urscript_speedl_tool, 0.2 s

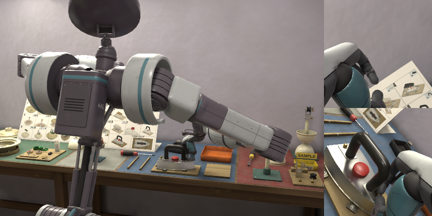R 142 618 1690, 0 100 -1, -31 1 95, 0, tips 24 46 133, 27 71 136, 9 54 85. L -162 334 2026, 11 93 35, -29 37 -88, 5, tips 25 -40 134, 26 -77 136, 9 -54 92. Base. Camera 677, 0 20 98, 100 0 0

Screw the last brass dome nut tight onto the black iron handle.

speedl(in_tool([0.000, 0.000, 0.000, 0.00, 0.00, 0.00]), a=5) # right
rq_move(255) # right
set_thumb([0.000, 0.005, -0.005]) # right
set_index([0.000, -0.005, -0.005]) # right
set_middle([0.000, 0.000, -0.008]) # right
speedl(in_tool([0.000, 0.000, 0.000, 0.00, 0.00, 0.00]), a=5) # left
rq_move(244) # left
set_thumb([0.000, 0.000, 0.000]) # left
set_index([0.000, 0.000, 0.000]) # left
set_middle([0.000, 0.000, 0.000]) # left
set_base([0.000, 0.000, 0.00])
